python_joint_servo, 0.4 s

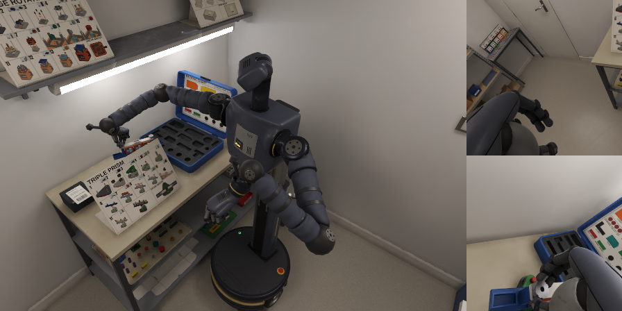R joints 84 72 -99 73 66 -103 135, 423 -638 210, -2 -1 -100, -69 -72 2, 22, tips 15 29 124, 24 66 125, 6 66 125, -10 43 56, -22 42 51. L joints 58 53 -30 133 70 -101 41, 437 202 389, 0 0 -100, -94 34 1, 21, tips 15 -29 125, 24 -65 125, 7 -65 125, -10 -41 66, -21 -39 60. Torso joints 843. Base. Camera 838 694 1192, -53 -56 -64, -74 67 2
right.servo_j([1.466, 1.265, -1.721, 1.280, 1.146, -1.804, 2.353])
right.gripper.move(0.022)
right.move_thumb(0.015, 0.029, 0.124)
right.move_index(0.024, 0.066, 0.125)
right.move_middle(0.006, 0.066, 0.125)
right.move_ring(-0.010, 0.043, 0.056)
right.move_little(-0.022, 0.042, 0.051)
left.servo_j([1.010, 0.926, -0.530, 2.326, 1.213, -1.760, 0.713])
left.gripper.move(0.021)
left.move_thumb(0.015, -0.029, 0.125)
left.move_index(0.024, -0.065, 0.125)
left.move_middle(0.007, -0.065, 0.125)
left.move_ring(-0.010, -0.041, 0.066)
left.move_little(-0.021, -0.039, 0.060)
torso.move(0.843)
base.move(0.000, 0.000, 0.000)

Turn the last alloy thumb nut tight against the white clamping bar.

right.servo_j([1.466, 1.265, -1.722, 1.280, 1.146, -1.803, 2.352])
right.gripper.move(0.033)
right.move_thumb(0.015, 0.023, 0.124)
right.move_index(0.024, 0.071, 0.125)
right.move_middle(0.006, 0.071, 0.125)
right.move_ring(-0.010, 0.041, 0.064)
right.move_little(-0.021, 0.039, 0.056)
left.gripper.move(0.022)
left.move_thumb(0.015, -0.028, 0.125)
left.move_index(0.024, -0.066, 0.126)
left.move_little(-0.022, -0.039, 0.059)
